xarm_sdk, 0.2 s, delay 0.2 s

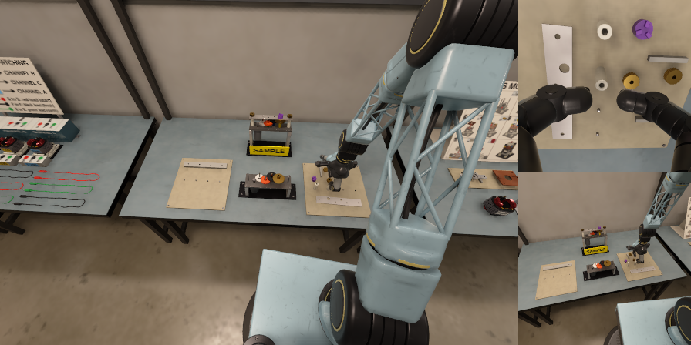R 596 -21 952, 6 1 -100, 99 12 6, 23, tips 0 -24 158, 30 125 157, 0 22 160, -30 125 157. Base. Camera 11 214 1791, 56 10 -82, 17 -99 0
arm.set_servo_cartesian([595.9, -20.8, 951.7, 176.4, 0.0, 97.1])
arm.set_gripper_position(129)
arm.move_thumb(0.0, -24.2, 157.6)
arm.move_index(30.3, 124.8, 156.8)
arm.move_middle(0.0, 22.1, 160.0)
arm.move_ring(-30.3, 124.7, 156.7)
base.move(0.0, 0.0, 0.0)

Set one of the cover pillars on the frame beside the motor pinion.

arm.set_servo_cartesian([597.3, -30.1, 935.2, 176.2, 0.2, 97.1])
arm.move_thumb(0.0, -24.1, 157.7)
arm.move_index(30.3, 124.4, 157.2)
arm.move_middle(0.0, 21.8, 160.5)
arm.move_ring(-30.3, 124.6, 156.7)
